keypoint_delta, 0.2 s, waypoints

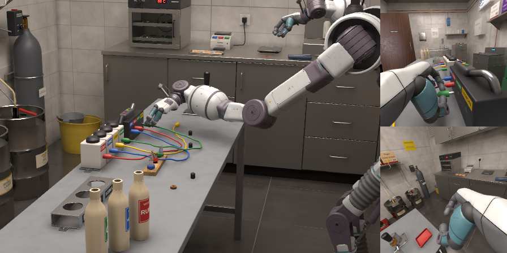R 451 400 3019, -63 76 -16, -25 0 97, 14, tips 24 34 133, 26 82 135, 9 54 92. L -177 739 2484, -55 79 -25, 6 34 94, 4, tips 23 -39 133, 30 -69 135, 9 -57 77. Base. Camera 1586, 0 28 96, 100 -1 0

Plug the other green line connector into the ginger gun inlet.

R499501501502499495500499503t500500500i500501500m500500500 L501500501501500495501503503t503490495i499508496m500501501 B500500500
